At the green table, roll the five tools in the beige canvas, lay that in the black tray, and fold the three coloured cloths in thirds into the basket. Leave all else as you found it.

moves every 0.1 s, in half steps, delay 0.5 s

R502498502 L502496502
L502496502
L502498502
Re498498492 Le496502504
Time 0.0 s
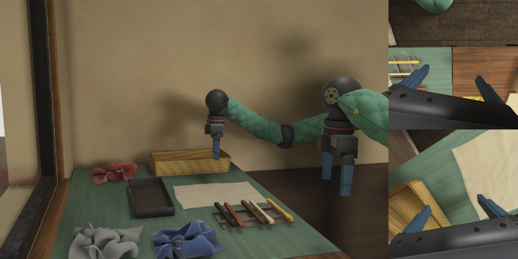C510 R522592605500600500501500400110e610586682 L587574462500600500501500400110e664570377

hold
Re500492494 Le498494504
R502500502e502490494 Le500492504
Re502488494 Le500488504
Re502490494 Le502490502
Re502488494 Le502488504
Re504484494 Le502484504
Re504482494 Le504482504
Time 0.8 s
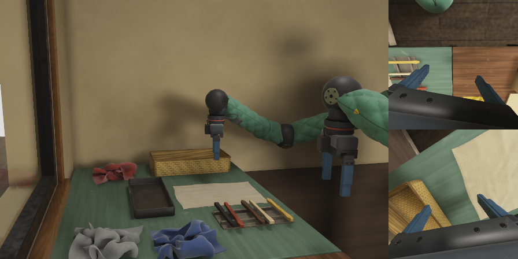C510 R522592605500600500501500400110e610584682 L587574462500600500501500400110e665568377

Re504482494 Le504482502
Re504480494 L502498502e504480504
Re506480494 Le504478504
Re506476492 Le504476504
Re506476492 Le504474504
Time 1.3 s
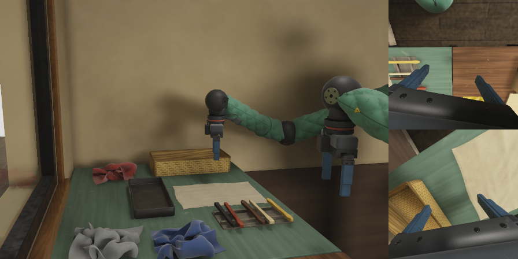C510 R522592605500600500501500400110e612580682 L587574462500600500501500400110e668562376

Re506476492 Le504476504
Re506476492 Le504474504
R502498502e506474492 Le504474504
Re506474492 Le502476506
Re506474490 Le502476506
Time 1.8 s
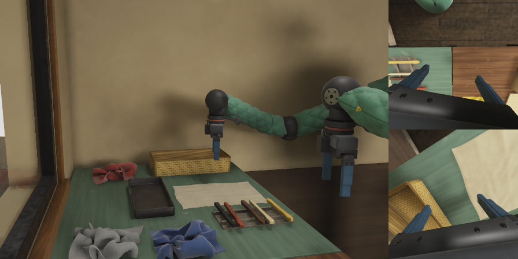C510 R522592605500600500501500400110e615574683 L587574462500600500501500400110e671555376

Re504474490 Le502474506
Re504474490 Le500474506
Re504474490 Le500478506
Re503476488 Le500478508
Re503474488 Le500476508
